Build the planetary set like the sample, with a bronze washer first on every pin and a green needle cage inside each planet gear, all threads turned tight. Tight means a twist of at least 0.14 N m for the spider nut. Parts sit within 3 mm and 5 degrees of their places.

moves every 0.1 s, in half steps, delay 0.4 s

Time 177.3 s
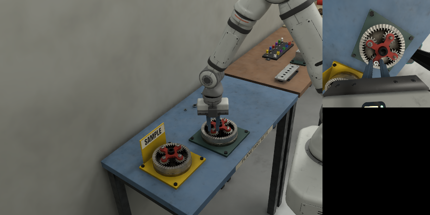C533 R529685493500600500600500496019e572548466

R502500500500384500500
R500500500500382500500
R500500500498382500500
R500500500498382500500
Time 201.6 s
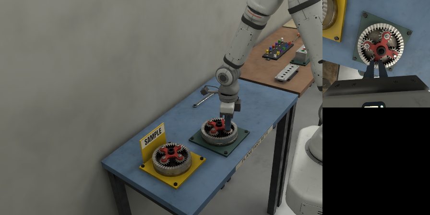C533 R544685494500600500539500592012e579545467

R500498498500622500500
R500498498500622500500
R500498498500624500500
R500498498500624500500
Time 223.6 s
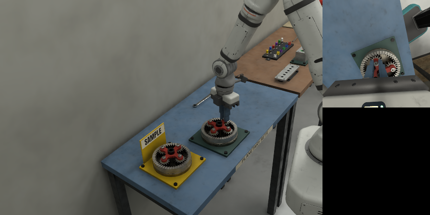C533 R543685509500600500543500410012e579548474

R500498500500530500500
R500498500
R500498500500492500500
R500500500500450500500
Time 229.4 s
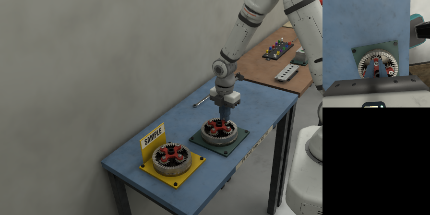C533 R543685509500600500561500421012e579548474

R498498498502574500507
R498498500500530500500
R500498500
R502500500500492500500
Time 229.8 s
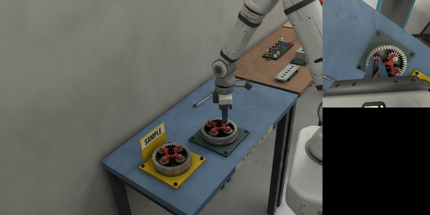C533 R543685508500600500479500402012e579548474

R500500500500452500500
R500500500500410500500
R500500500498388500500
R500500500498384500500
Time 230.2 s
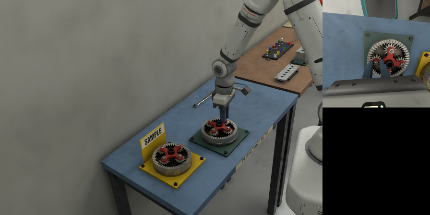C533 R543685508500600500448500415019e579548474

R500498500500382502500
R500498500500382502500
R500500500498382500500
R500500500498384500500
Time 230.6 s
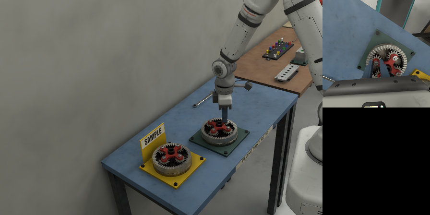C533 R543685508500600500498500400019e579548474

R500500500500384500500
R502498500500382500500
R500500500500382500500
R500500500498384500500
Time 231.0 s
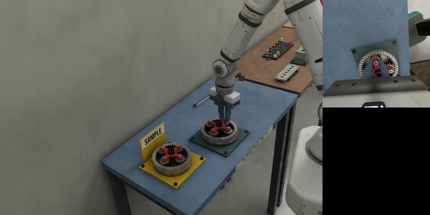C533 R543685508500600500573500432019e579548474

R500500500498384500500
R500500500500382500500
R500500500500382502500
R500500500498382500500
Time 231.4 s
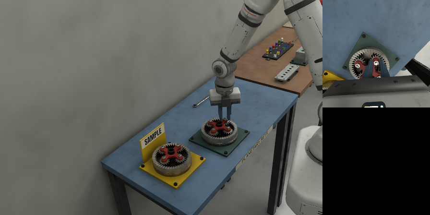C533 R543685508500600500600500509019e579547474

R500498500498384500500
R500500500500382500500
R500500500500382502500
R502500500500390500488
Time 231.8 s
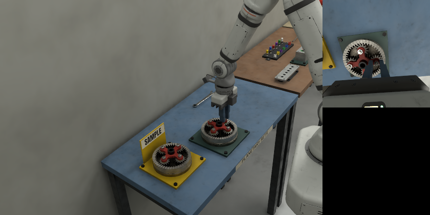C533 R543685508500600500560500580019e579548474

R502500500500430500500
R500500500500472500500
hold
hold
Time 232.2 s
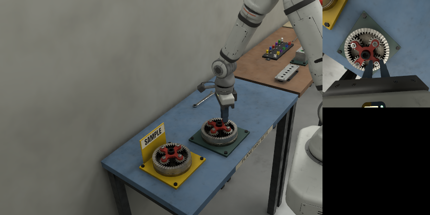C533 R543685508500600500481500598019e579548474

hold
R500498500500508500500
R500498500500546500500
R500498500500590500500
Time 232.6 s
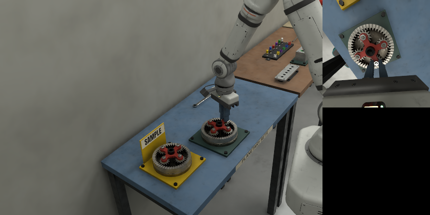C533 R543685508500600500451500587012e579548474

R500498498500612500500
R500498498500616500500
R500498498500616500500
R500498498500618500500
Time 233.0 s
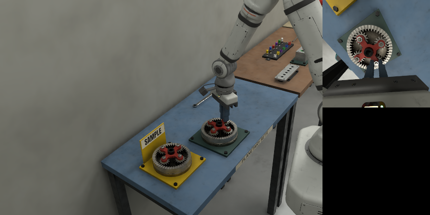C533 R543685508500600500471500596012e579548474

R500498498500618498500
R500498498500618498500
R500498498500616500500
R500498498502616500500
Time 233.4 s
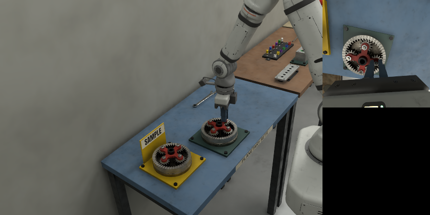C533 R543685508500600500551500586012e579548474

R500498498502618500500
R500498498500618500500
R500498498500616500500
R500498498500616500500
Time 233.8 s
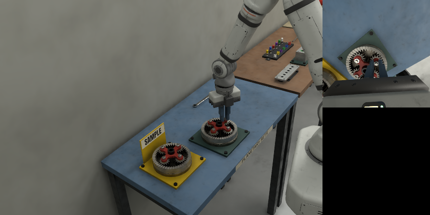C533 R543685509500600500598500520012e579548474

R500498498500618500500
R500498498500614500500
R500498498500588500500
R500498498500558500500
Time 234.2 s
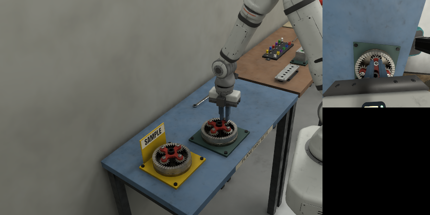C533 R543685508500600500580500441012e579548474

R500498498500532500500
hold
hold
hold
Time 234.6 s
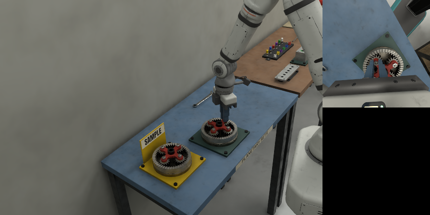C533 R543685508500600500524500403012e579548474

R502498500500502500510
R502498500500502500507
hold
R500498500
R500488500
